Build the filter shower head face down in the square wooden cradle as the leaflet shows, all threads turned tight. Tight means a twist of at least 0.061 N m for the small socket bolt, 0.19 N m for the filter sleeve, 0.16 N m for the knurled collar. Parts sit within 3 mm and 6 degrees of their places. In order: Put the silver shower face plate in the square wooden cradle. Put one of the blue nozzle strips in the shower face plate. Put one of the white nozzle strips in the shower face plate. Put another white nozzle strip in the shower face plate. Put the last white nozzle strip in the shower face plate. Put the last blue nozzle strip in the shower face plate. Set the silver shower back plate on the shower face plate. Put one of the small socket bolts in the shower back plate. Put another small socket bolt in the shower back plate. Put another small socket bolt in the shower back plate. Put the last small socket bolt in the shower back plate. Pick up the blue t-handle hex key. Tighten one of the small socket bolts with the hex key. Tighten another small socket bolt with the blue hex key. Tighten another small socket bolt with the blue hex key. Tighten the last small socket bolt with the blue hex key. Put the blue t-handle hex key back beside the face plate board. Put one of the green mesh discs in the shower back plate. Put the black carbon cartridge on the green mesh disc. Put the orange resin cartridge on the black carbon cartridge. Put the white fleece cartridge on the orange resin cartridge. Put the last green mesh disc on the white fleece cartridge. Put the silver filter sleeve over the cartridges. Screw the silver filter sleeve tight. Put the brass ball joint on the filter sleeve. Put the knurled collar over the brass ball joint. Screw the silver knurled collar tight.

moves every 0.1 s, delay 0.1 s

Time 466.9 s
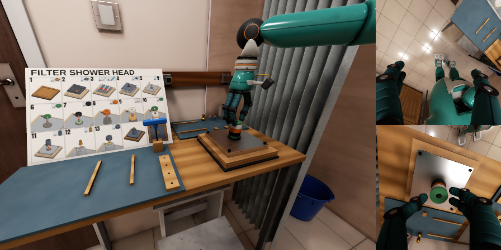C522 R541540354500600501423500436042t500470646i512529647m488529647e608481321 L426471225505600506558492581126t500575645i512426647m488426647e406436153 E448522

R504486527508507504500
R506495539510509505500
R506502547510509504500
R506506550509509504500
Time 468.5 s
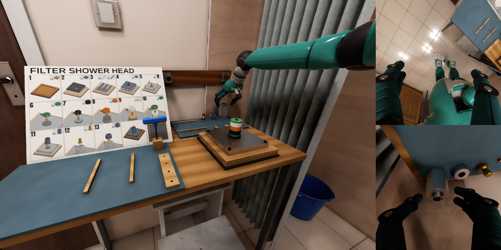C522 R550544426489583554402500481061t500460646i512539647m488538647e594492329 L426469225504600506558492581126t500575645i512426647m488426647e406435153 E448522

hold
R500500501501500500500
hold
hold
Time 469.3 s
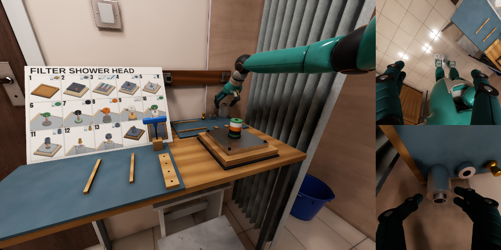C522 R550547428492582556402502483061t500460646i512539647m488538647e592494330 L426469225505600506558492581126t500575645i512426647m488426647e406435153 E448522

R500510500
R500509500
R500506500
hold
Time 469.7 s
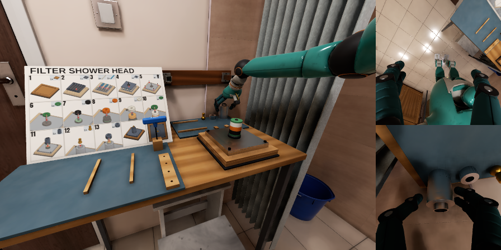C522 R551551428492582556402502483061t500460646i512539647m488538647e591496330 L426469225505600506558492581126t500575645i512426647m488426647e406435153 E448522

hold
Rt500504500i500496500m500496500
Rt500505500i500495500m500495500
Rt500505500i500495500m500495500
Rt500505500i500495500m500495500
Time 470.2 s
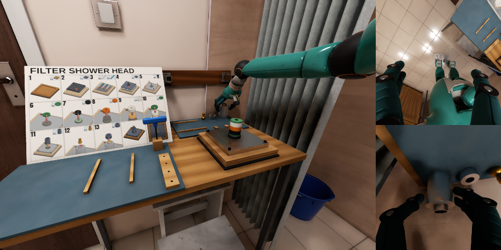C522 R551551428492582556402502482054t500464646i512535647m488535647e591497330 L426469225505600506558492581126t500575645i512426647m488426647e406435153 E448522

Rt500505500i500495500m500494500
Rt500505500i500494500m500494500
Rt500501500i500499500m500499500
Rt500507499i500495499m500495499
Rt500514496i500491497m500491497
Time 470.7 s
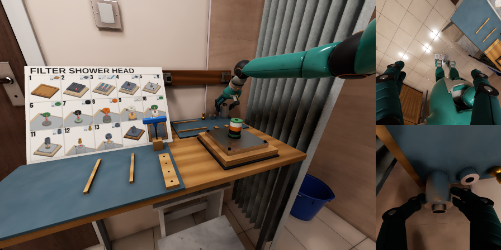C522 R551551428492582556402502482047t500467646i512532647m488531647e591497330 L426469225505600506558492581126t500575645i512426647m488426647e406435153 E448522

Rt500518495i500487497m500487497
hold
Rt500517495i500486497m500486497
hold
hold
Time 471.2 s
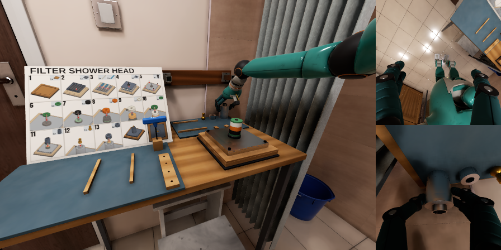C522 R551551428492582556402502482044t500469645i512531646m488530647e591497330 L426469225505600506558492581126t500575645i512426647m488426647e406435153 E448522

R500494500
R500489498
R499487493500498500500
R499489485500495500500
R498488475500492500500
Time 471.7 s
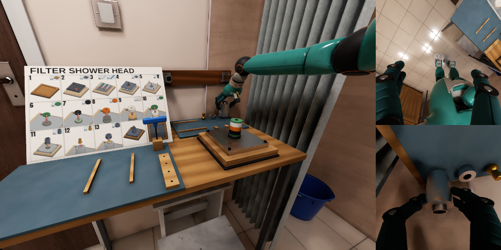C522 R550548426491582556402502481044t500469645i512531646m488530647e593494329 L426469225505600506558492581126t500575645i512426647m488426647e406435153 E448522

R497485465500489500500
R496482457500486500500
R496481453500484500500
R496481452499483501500
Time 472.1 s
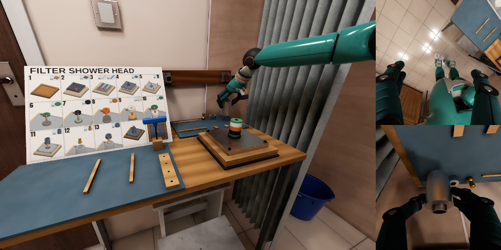C522 R549542412483582554406503466044t500469645i512531646m488530647e605487322 L426469225505600506558492581126t500575645i512426647m488426647e406435153 E448522

R495481452499483501500
R495480452500483500500
R495480452500483500500
R495481452499483501500
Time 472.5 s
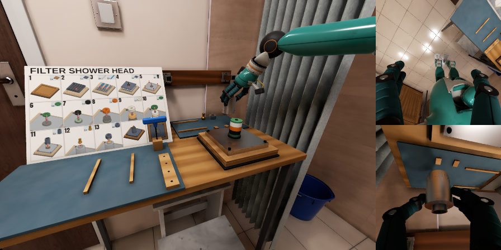C522 R546533392469582548417502444044t500469645i512531646m488530647e617486311 L426469225505600506558492581126t500575645i512426647m488426647e406435153 E448522

R495482453499484501500
R495482452499485500500
R494484452499486500500
R495490457499485501500
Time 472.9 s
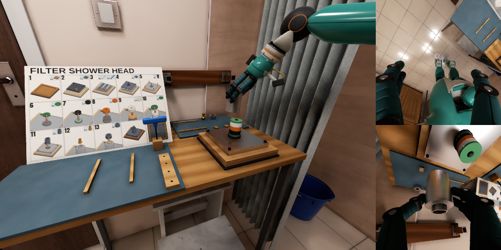C522 R543525371459583539433501426044t500469645i512531646m488530647e624487300 L426469225505600506558492581126t500575645i512426647m488426647e406435153 E448522

R496496464500485501500
R497503476500489500500
R498508487499494500500
R499509496
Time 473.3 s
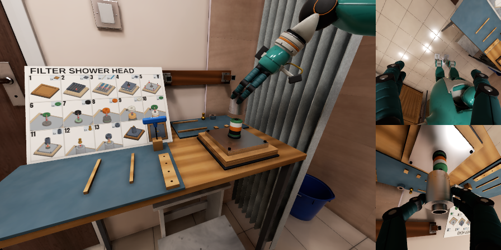C522 R541523355452583530448500415044t500469645i512531646m488530647e628489293 L426469225505600506558492581126t500575645i512426647m488426647e406435153 E448522

R500508499
hold
hold
hold
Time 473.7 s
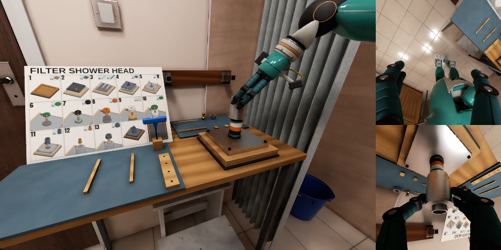C522 R541527354451583528450499413044t500469645i512531646m488530647e628491292 L426469225505600506558492581126t500575645i512426647m488426647e406435153 E448522

R500500501500500499500
R500501501499500498500
R500503500
R500505500
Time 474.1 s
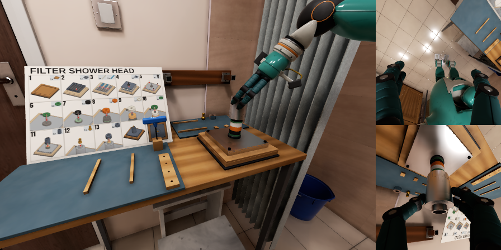C522 R541527354453584527450500413044t500469645i512531646m488530647e628490293 L426469225505600506558492581126t500575645i512426647m488426647e406435153 E448522

R500506500
R500506500
R500508500
R500511500
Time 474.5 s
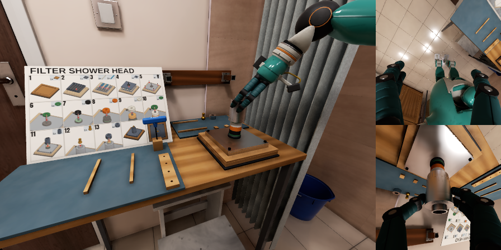C522 R541530354453584527450500414044t500469645i512531646m488530647e628491293 L426469225505600506558492581126t500575645i512426647m488426647e406435153 E448522

R500516500
R500520500
R500521500
R500520500
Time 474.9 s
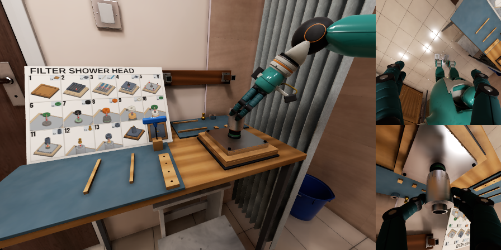C522 R541537354453584527450500413044t500469645i512531646m488530647e628493292 L426469225505600506558492581126t500575645i512426647m488426647e406435153 E448522

R500514500
R500508500
R500504500
hold
